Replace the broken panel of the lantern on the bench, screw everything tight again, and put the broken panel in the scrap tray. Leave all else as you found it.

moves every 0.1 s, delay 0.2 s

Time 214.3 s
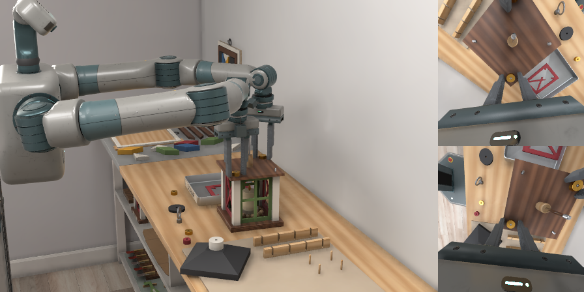C519 R514685735500600500595500532037e493607653 L537684774500600501406500534037e458619808

R488483497500495500500 L477481509500490499500e490489526
R480487496500492500500 L463489515500484500500e482493542
R473491494500489500500 L451498520499480500500
R466496493500487500500 L444506523499477501500
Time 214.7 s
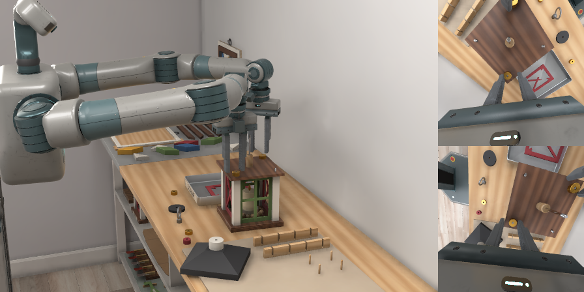C519 R511680734500600500593500537037e492604652 L531679776501600501403501525037e455615816

R462502491500485500500 L440511525499476501500
R459509491500484500500 L440513524499476501500
R460517490500484500500 L440515524499476501500e465507549
R462523491500484500500 L440515524500475501500e464506545
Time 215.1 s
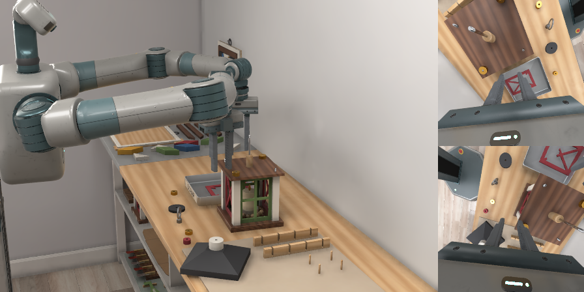C519 R500680732500600500586500551037e492603648 L513681784502600501400502499037e444617836

R465528491500483501500e502516496 L440516524500475501500
R468532492500483501500 L440517524499475501500
R472534493500483501500 L441519523499476501500
R475538493500484500500 L442522523499476502500
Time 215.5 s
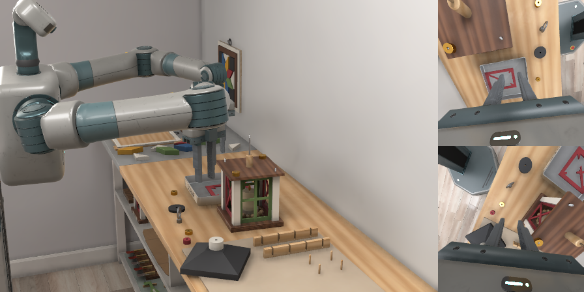C519 R488689729500600500574500567037e492608645 L494687792502600501404502471037e431618851

R478540495500484500500 L444525522500476502500
R482541495500483500500 L447529521500475501500
R486543496500483500500 L450534520500476501500
R490542497500484500500 L456541517499476501500
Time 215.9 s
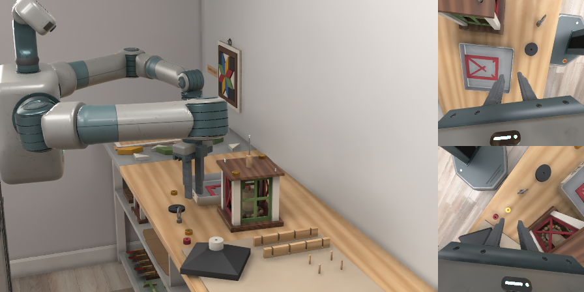C519 R480704727500600500558500581037e493616646 L473696801501600500419501442037e417623863

R493541497500485500500 L465548513499476501500
R495536498500487500500e500522506 L475553509500477501500
R496531498500488500500e500518505 L485553505500478500500
R497524499500491500500e500514505 L492544502500482500500
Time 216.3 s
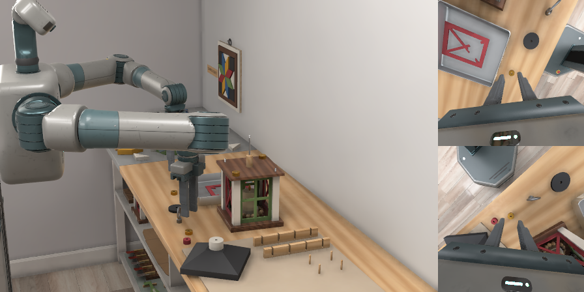C519 R478716727500600500545500589037e493625647 L462710805500600500435500424037e407631869

R498518499501493500500e500510501 L495533500500487500500
R499511499 L498518499500493500500
R500506499 L499510499
R499504499 L499504499
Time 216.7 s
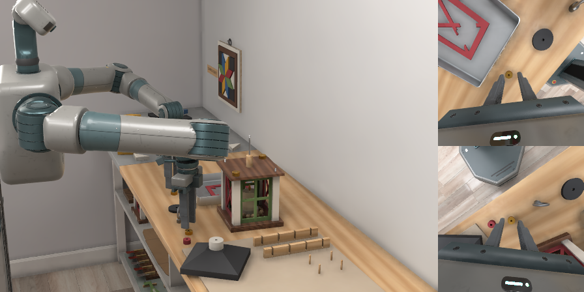C519 R477723727500600500537500593037e493628648 L460723806500600500449500414037e405638869

L499502499
hold
hold
hold
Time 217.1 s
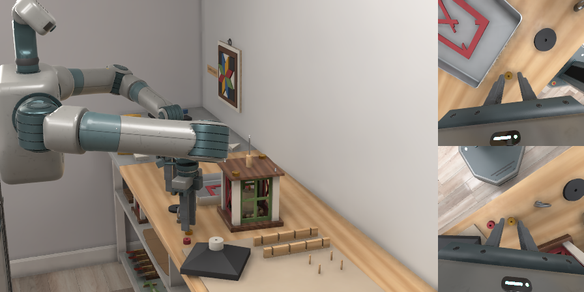C519 R477725727500600500536500593037e493629648 L460725806500600500450500414037e405639868

hold
hold
L500499499
L500499498
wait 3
R499506499 L501503502
R499512500 L502508505
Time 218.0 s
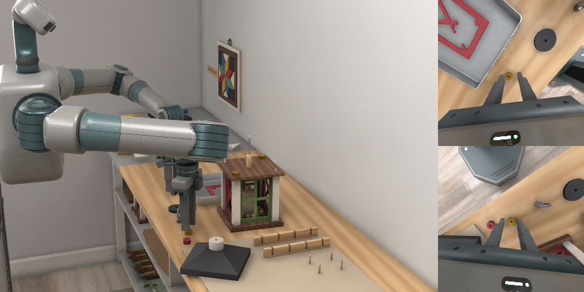C519 R477725727500600500536500593037e493629648 L461725806500600500450500414037e406639868

R499514500 L502511505
R500511500 L501512503
R499507499 L500508500
R499504499 L499505499
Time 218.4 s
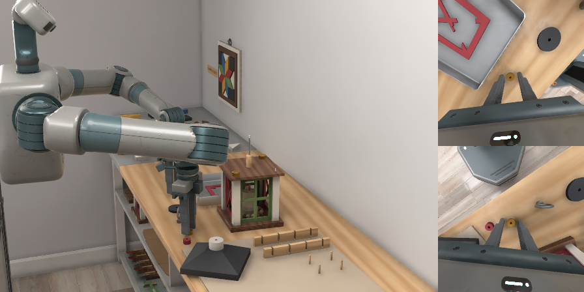C519 R477728727500600500536500593037e493632649 L461728807500600500450500414037e405641868

hold
hold
hold
R500499499500500500463 L500499499500500500463
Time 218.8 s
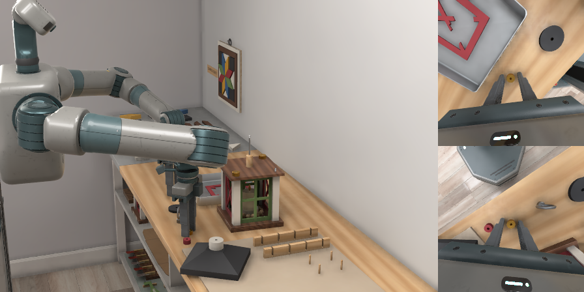C519 R477730727500600500536500593037e493633649 L461730807500600500450500414037e405642868

hold
hold
L499499499
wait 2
R499489499500498500500 L499490499500497499500
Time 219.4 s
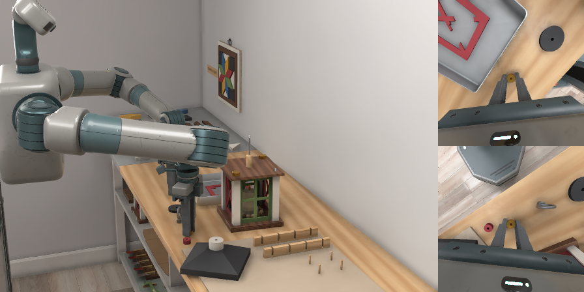C519 R477730727500600500536500593023e493633649 L461730807500600500450500414023e405642868

R499476500500495500500 L500479498500494499500
R500459500500489500500 L502465496500489500500
R501447500500484500500e501463497 L504455494500485500500e508478499
R504437500500481500500e500455495 L509449490500482500500
R508433501500479500500 L513448487500480500500
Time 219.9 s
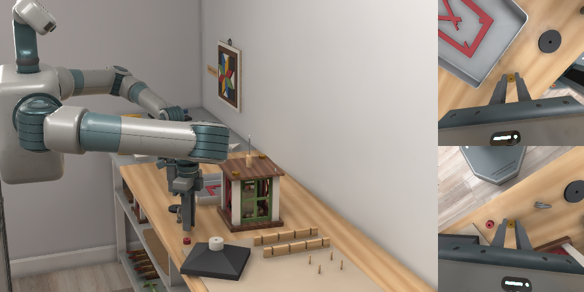C519 R478721727500600500529500596023e494626648 L462723807501600499457500410023e406638869

R512433502500479500500 L517449482500479501500
R517435504500478500500 L520451479500478501500
R525438506500478500500 L523454476500478500500
R533441507499478500500 L526455474501478500500
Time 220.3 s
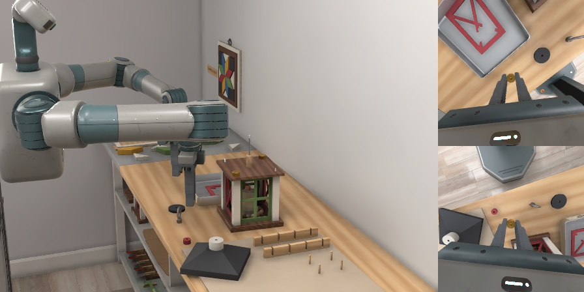C519 R481700728500600500506500600023e493611646 L466706803500600500479500402023e412629866

R542448509500478500500 L528459472500478500500
R548456511500478500500 L530461470500478500500
R555466513500478500500 L532464469500478500500
R559474514500478500500 L533467467500478499500
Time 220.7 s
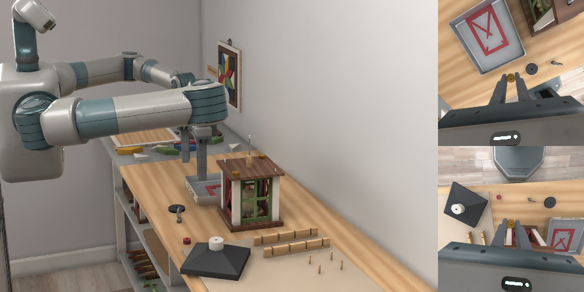C519 R492681731500600500480500598023e492602647 L475691794500600500504500400023e423623859

R563482515500478499500 L535470466500478499500
R564489515500478499500 L536473465500478499500
R565495516500478499500 L537476464500478500500e535484459
R565500515500478499500e501512544 L537481464500478500500
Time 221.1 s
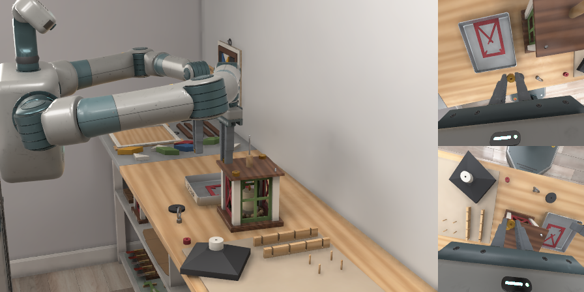C519 R512672736499600499456500590023e492602654 L487681784500600500530500405023e435618848

R563506515501479499500e500513548 L536487465500479499500
R559510513501480498500 L534493468500481499500
R546514511501483498500 L526501474500484499500
R532516507500487498500 L518507482500488499500
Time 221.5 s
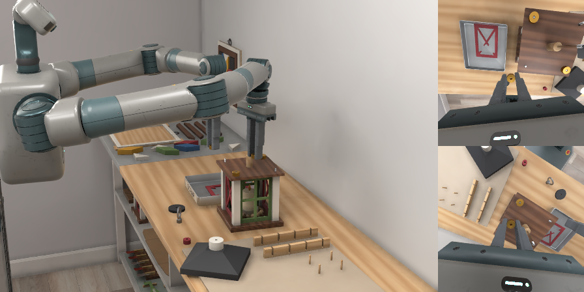C519 R534673741498600500435499576023e492606669 L500675772499600500553500415023e445613834

R517515504500492498500 L509510490500492499500
R507511502 L503509496
R501507500 L500507498
R499505499 L499505499
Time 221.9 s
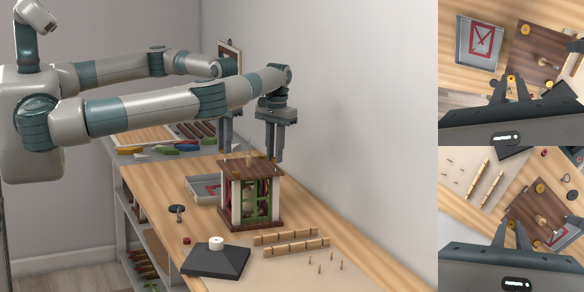C519 R545678743499600500425499566023e492610676 L506677766500600500564500423023e449615828

hold
hold
hold
hold
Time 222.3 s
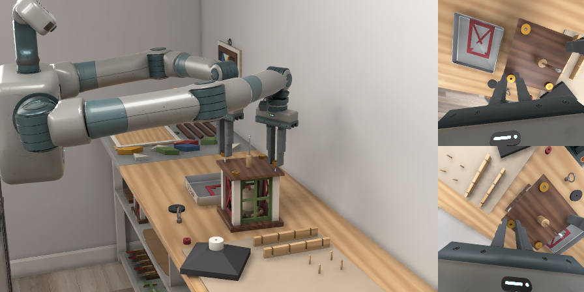C519 R545679743500600500425500566023e492611676 L506679766500600500564500424023e449616828

hold
hold
L498499500
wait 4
R498501499 L499500500
R497503499 L499502501
R497505499 L499504501
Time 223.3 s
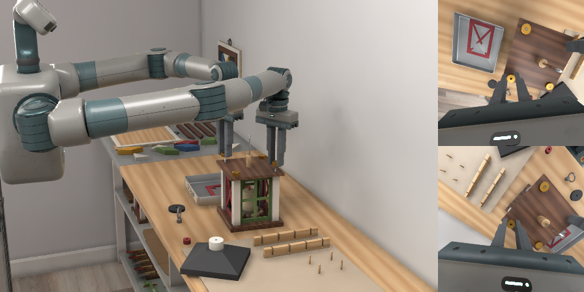C519 R545680744500600500425500566023e492611676 L506679766500600500564500423023e448616829

R498505499 L499505500
R499505499 L499505499
R499504499 L499505499
R498504499 L499505499
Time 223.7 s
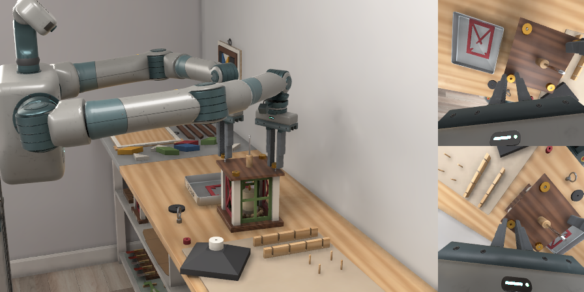C519 R545682743500600500425500566023e492612676 L506681766500600500564500423023e448617829

R498505500 L499505500
hold
hold
hold
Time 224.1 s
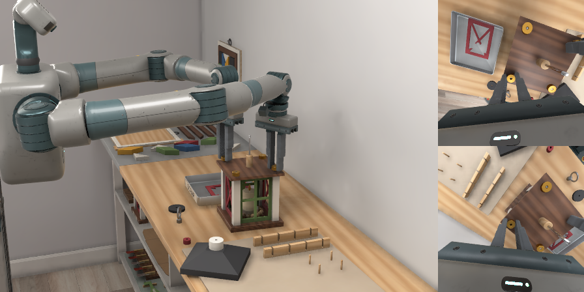C519 R545684743500600500425500566023e492613676 L506683766500600500564500423023e449618829

hold
hold
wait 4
R498499500500493500510
R498499500500483500509
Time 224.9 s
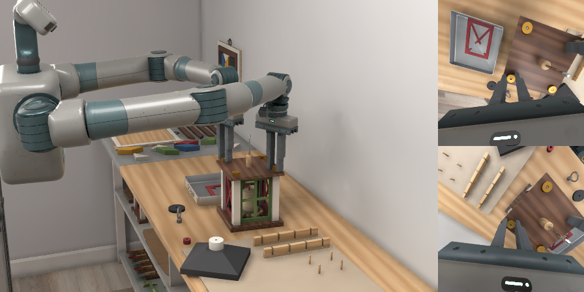C519 R545684743500600500425500566023e492613675 L506684766500600500564500423023e448618829

R498499500500466500500
R498499499500451500500
R498499499500441500500
R498499499500437500500
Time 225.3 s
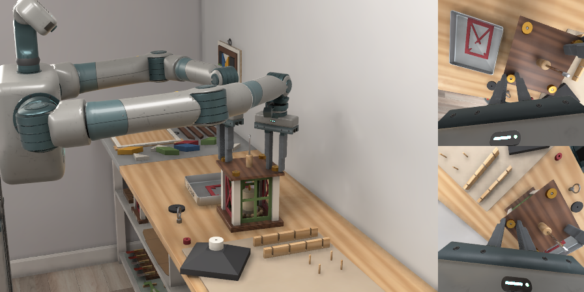C519 R545684744500600500408500539032e492613676 L506684766500600500564500423023e448618829

R498499499500435500500
R498499500500435500500 L498498500500499500510
R498499499500435500500 L498498500500493500509
R498499500500435500500 L498499499500483500500
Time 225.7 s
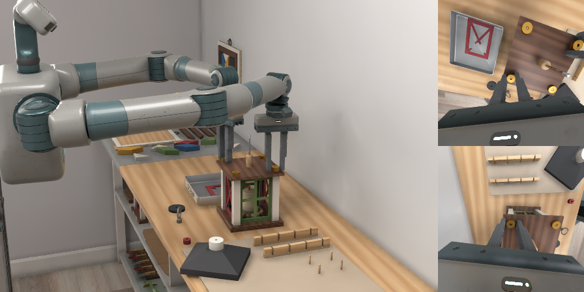C519 R545684743500600500406500467032e493614675 L506683766500600500565500424033e448618829

R499499499500435500500 L499500499500465500500
R499499499500435500500 L499500499500448500500e501499498
R499499499500435500500 L499499499500437500500
R498498499500435500500 L499499500500433500500
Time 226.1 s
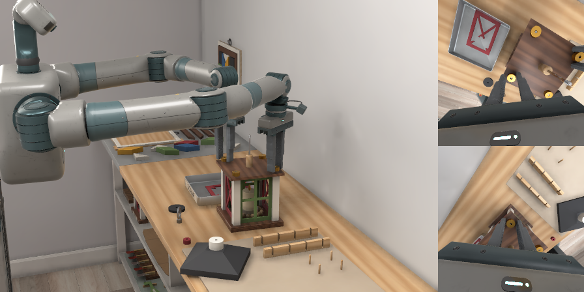C519 R545684743500600500454500411032e493615675 L506683766500600500586500449032e448618829

R498498500500435500500 L499499499500432500500
R499499500500435500500 L499499500500435499500e502499497
R499499500500435500500 L499499499500453499500
R499499499500440500500 L499499500500476499468
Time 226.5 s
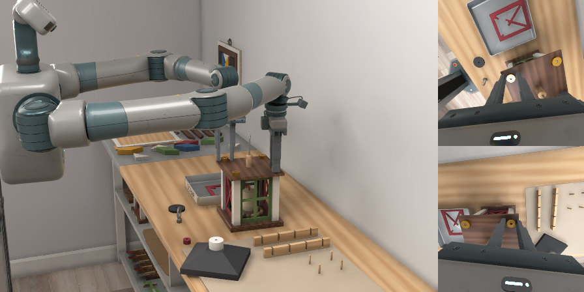C519 R545683743500600500527500404032e493616675 L506683766500600500597500523032e449618829

R498499499500464500500 L498499500500499500500
R498499499500494500469 L499499500500516500500
R498500500500528500500 L499499500500537500500
R499499500500552500500 L499499500500554500500e502502497
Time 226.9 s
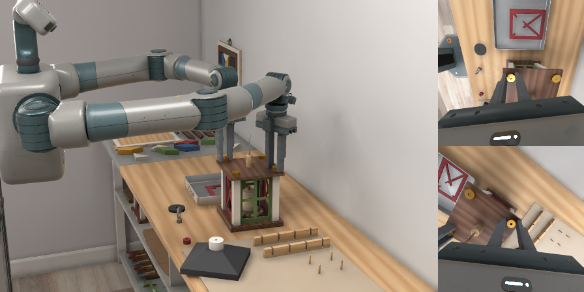C519 R545684743500600500568500427030e493616675 L506684766500600500593499537022e448617829

R498500500499565500500e498499507 L499499500500566500500
R498500500500570500500 L499499500501570500500
R499500500500571500500 L499499500501571500500
R499500499500572500500 L499499500501572500500
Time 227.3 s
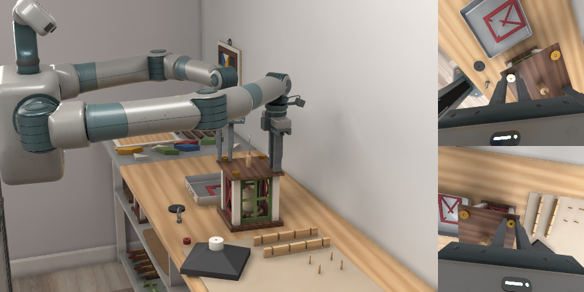C519 R545684743500600500510500401023e493616675 L506684766501600500596499471022e448617829

R499500499500572500500 L499499500501572500500
R499500499500572500500 L499499500501572500500e502503497
R498500499499572500500 L499499500501572500500
R498500499499572500500 L499499500501572500500
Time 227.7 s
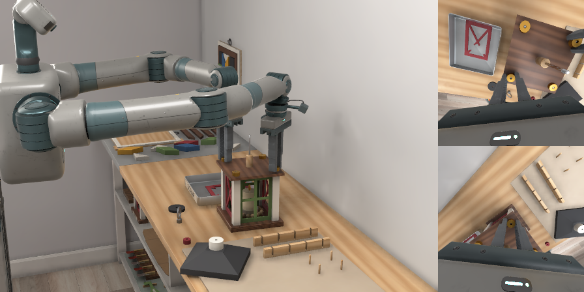C519 R545684744500600500434500425023e493615675 L506684766500600500543499410022e448619829

R498500498499572500500 L499499500501572500500e501501498
R498500498500572500500 L499499500501571500500
R498500498500572500500 L499499500501571499500
R497500498499572500500 L499499500501572499500
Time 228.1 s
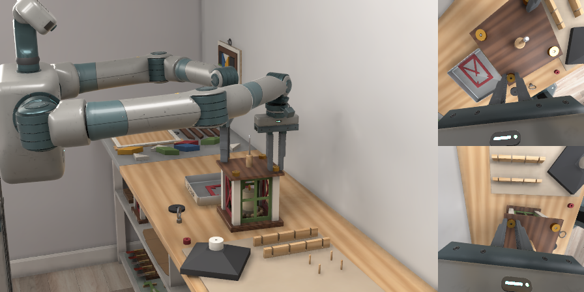C519 R545684744500600500400500499023e493614675 L506684766500600499463499407022e448619829

R497500498499571500500 L499499500501572499500e501501498
R497500498499571500500 L499499500501572499500
R497500499499571500500e498498507 L499499500501572499500
R497500499499572500500 L499499500501572499500
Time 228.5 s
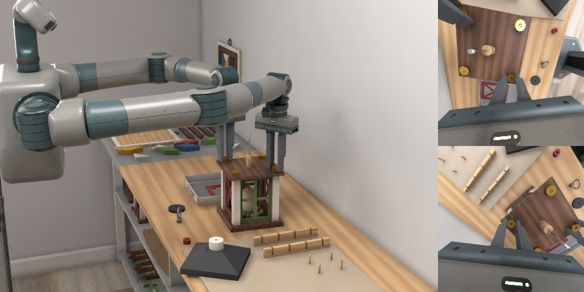C519 R545684744500600500431500572023e493614675 L506684766500600500407500465022e449619829

R497500499499572500500 L499499500501572499500
R496500499500572500500 L499499500500572499500
R496500499500572500500e499501504 L499499500500572499500e501501499
R496500499500572500500e499499506 L499499500500571499500
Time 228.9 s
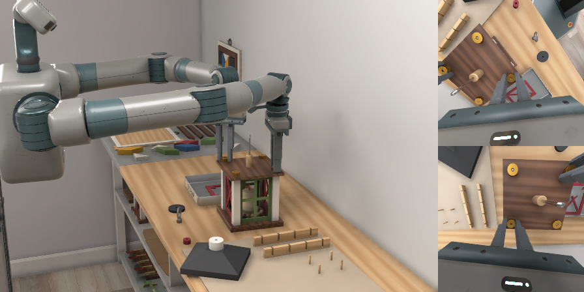C519 R545684743500600500507500600023e492612675 L506684766500600500411500545022e449620829

R496500500499572500500 L499499500500571499500
R497500500500571500500 L499499500500571499500
R497500500500571500500 L499499500500572500500e501500498
R497500501500571500500 L499499500500572500500
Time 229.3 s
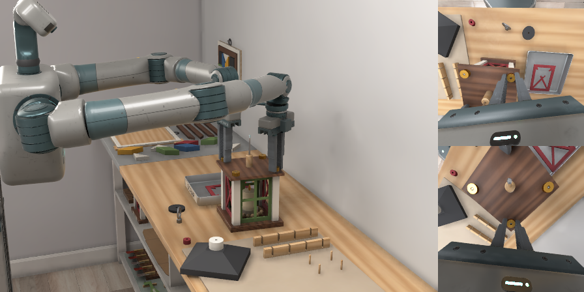C519 R545684743500600500578500562023e492610676 L506684766500600500472500596022e449620829

R497500501500572500500 L499499500500572500500
R497500501500568500500 L499499500500568500500
R498499501500549500500 L499499500500549500500
hold
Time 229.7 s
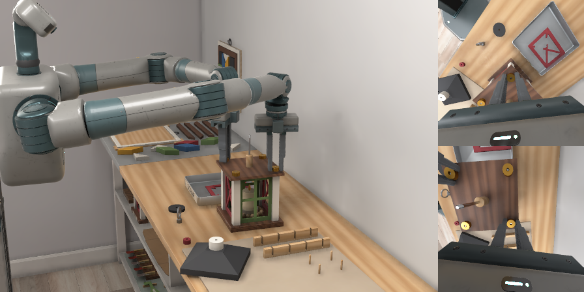C519 R545684743500600500599500485023e492609676 L506684766500600500552499586022e449620829

R498499501500509500500
L499499500500502500500
hold
hold
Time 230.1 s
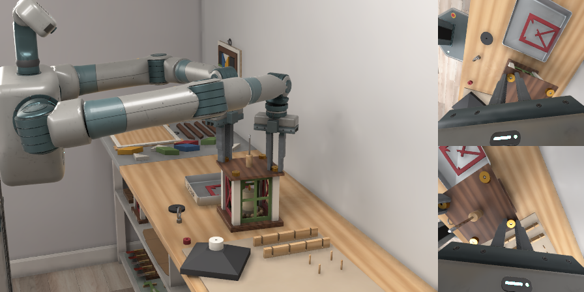C519 R545684743500600500593500462023e492609676 L506684766500600500570500572022e449621829

R498499501500492500510 L499499500500492500510
R498499501500481500509 L499499500500482500509
R498499500500462500500 L499499500500463500500
R499499499500446500500 L499499499500446500500
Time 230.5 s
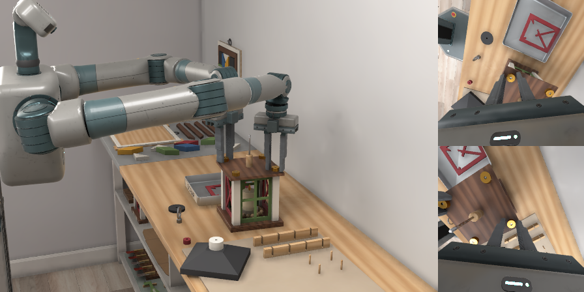C519 R545684744500600500595500470032e492609677 L506684766500600500564500577031e449621829

R499499498500435500500e500507503 L499499499500434499500e501500499
R499499499500430500500 L498499499500430499500
R499499499500429500500 L498499500500429499500
R498499499500428500500e500506504 L498499500499429500500e501500499
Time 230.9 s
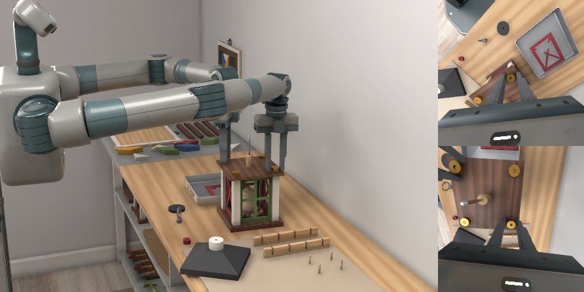C519 R545684743500600500593500536032e492610676 L506684766501600500503500600031e449621829

R498499499500429500500 L499499500499428500500
R498499499500428500500 L499499500499428500500
R499499500500428500500 L499499499500428500500
R499499499500428500500 L499499499500428500500e501499498
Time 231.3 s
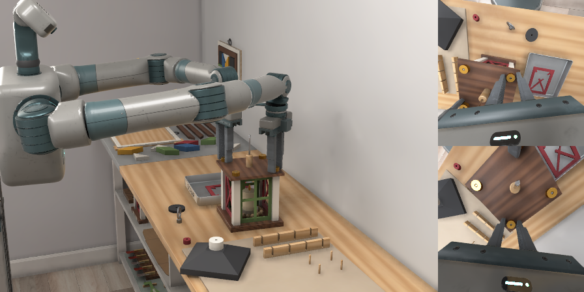C519 R545684743500600500537500593032e492611676 L506684766500600500428500570031e448621829

R499499499500429501500 L499499499500429500500
R498499499500429501500 L499499500500429500500
R498499500500429500500 L499499500500429500500
R499499500500428500500 L499499500500428500500e501500498
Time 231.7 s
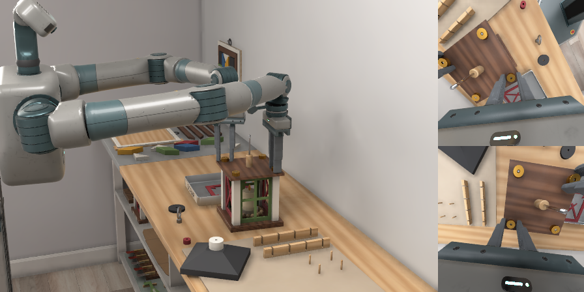C519 R545684743500600499457500590032e492613676 L506684766500600500400500495031e449620829

R499499500500428500500 L499499499500428500500
R499499499500428501500 L499499499500428500500
R498499499500429501500 L499499499500428500500e500500499
R498499499500429501500 L499499500500428500500
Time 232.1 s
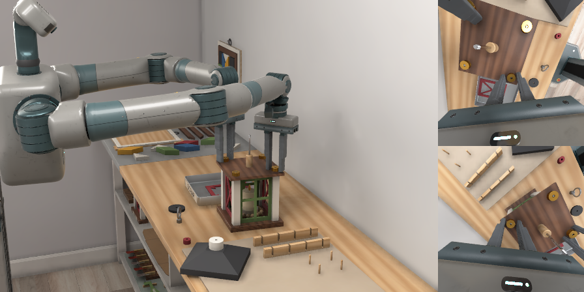C519 R545684744500600499404500529032e492614676 L506684766500600500437500423031e449620829

R498499500501429500500 L499499500500428499500
R499499500501428500500 L498499500500429500500e501498498
R499499499500428500500 L498499499499429499500
R499499499500428500500 L499499499499429500500
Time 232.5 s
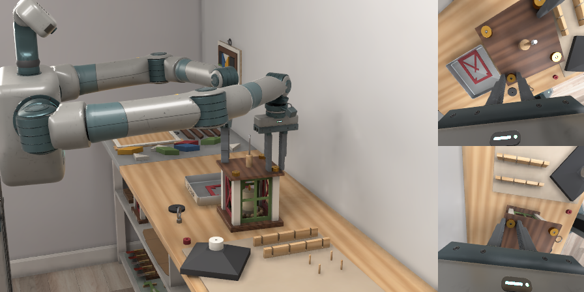C519 R545684743500600500414500450032e493615675 L506684766500600501514501401031e449620829

R498499499500429500500 L499500500499428500500
R498499500500429500500 L499499500499428500500e502500497
R498499499500429500500 L499499500500428500500
R498499499500428500500 L498499499500428500500
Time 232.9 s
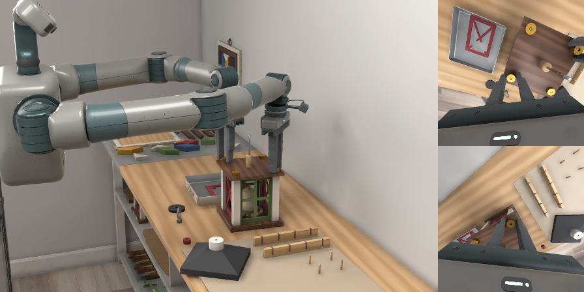C519 R545684743500600500479500402032e493616675 L506684766500600500583500444031e448619829

R499498499500428500500 L498499499500428499500
R499499500500433500500 L499499499500434499500e502499497
R499499500499460500500 L499499500500460500500
R498499500499492500468 L499499500500492500469
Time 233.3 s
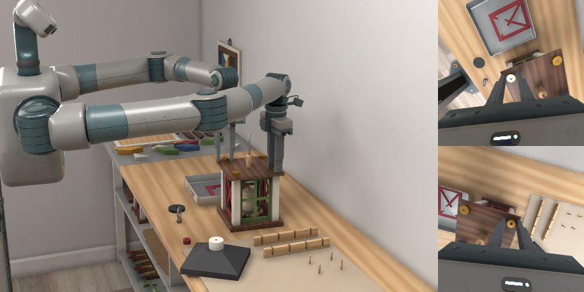C519 R545684743500600500557500418032e493617675 L506684766500600501598499522031e448619829

R498499499500528500500 L499499499500527500500
R498499500500551500500 L499499499500551500500
R498499500500565500500 L499499500500565500500e500502500
R498499500500570500500 L499499500500570500500
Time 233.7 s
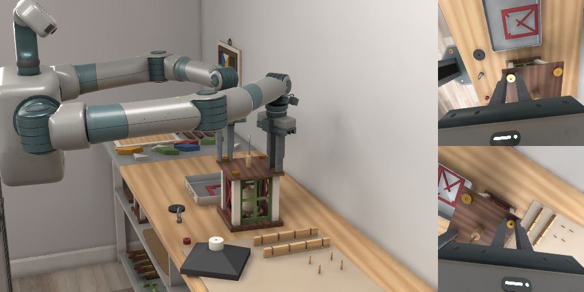C519 R545684743500600500547500412023e493617675 L506684766500600500599500511022e449619829

R498499500500572499500 L499499500500572500500
R498499499500572499500 L499499500500572500500
R498499499500572499500 L499499500500572500500e502502497
R498499499500572500500 L499499500501572500500
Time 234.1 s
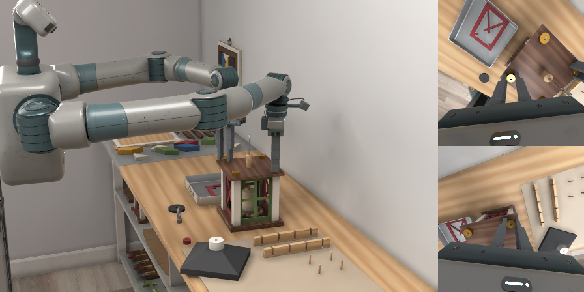C519 R545684743500600500468500405023e493616676 L506684766500600500576500435022e448619829

R498499499500572500500e499498506 L499499500501572500500
R498499499500572500500 L499499500501572500500
R498499499500572499500 L499499500501571500500
R498499499500572499500 L499499500501571500500
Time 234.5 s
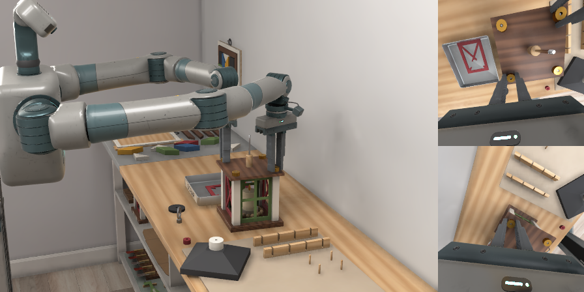C519 R545684743500600500409500460023e493615676 L506684766500600500503500400022e448620829

R498499499500572500500 L499499500501572500500e501502498
R498499499500571500500 L499499500501572500500
R498499499499571500500 L499499500501572500500
R497499499499571499500 L499499500501572500500e500501499
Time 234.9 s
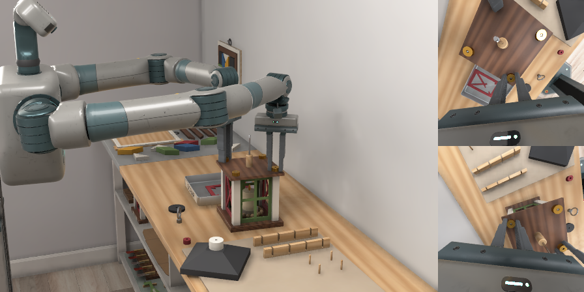C519 R545684743500600500413500549023e492614676 L506684766500600500422500438022e449620829

R497499499499572499500 L499499500501572499500
R497499499499572500500 L499499500501572499500
R497499499499572500500 L499499500501571499500
R497499499499572500500 L499499500500571499500e502500497
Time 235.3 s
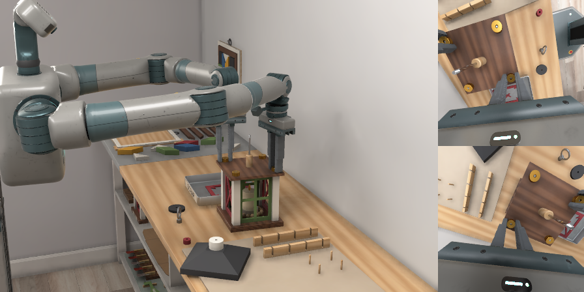C519 R545684743500600500467500595023e492614675 L506684766500600500400500506022e449621829

R497499499499572500500e498496507 L499499500500572499500
R497499499500572500500 L499499500500572499500
R497499500499571500500 L499499500500572500500
R497499500499571500500 L499499500500572500500
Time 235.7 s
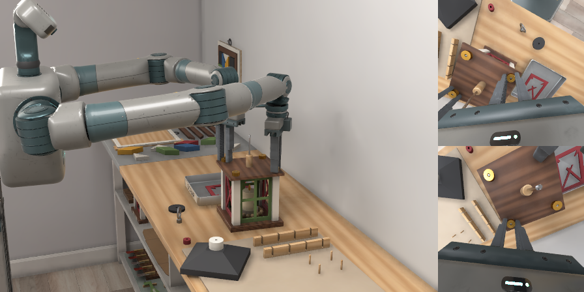C519 R545684743500600500548500588023e492612675 L506684766500600500436500577022e449620829

R497499500500572500500 L499499500500572500500
R497499500500572500500 L499499500500572500500
R497499500500572500500 L499499500500571500500e502501497
R498499500500568500500 L499499500500568500500
